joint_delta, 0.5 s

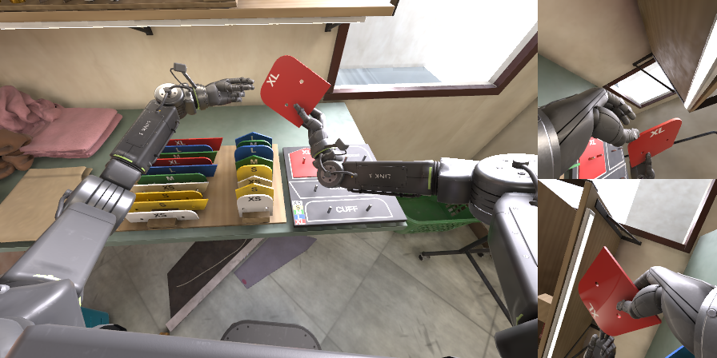R joints 81 32 -113 92 -57 -61 -112, 632 -32 268, 38 81 44, 91 -41 -2, 0, tips 16 35 104, 18 46 107, 6 43 104, -10 38 102, -23 40 92. L joints 56 29 -36 63 -58 50 -144, 672 102 299, -14 -98 14, -95 17 24, 15, tips 13 -26 105, 20 -53 106, 5 -52 105, -8 -34 54, -18 -34 48. Torso joints 717. Base. Head 4 51. Camera 131 6 582, 62 5 -78, 8 -100 0

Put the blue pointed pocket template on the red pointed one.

R481543515548632504491500t501536477i497474487m498492495r501497498 L513592413593353456530501t500500500i500500500m500500500r500500501l501500502 B500500500 E501500
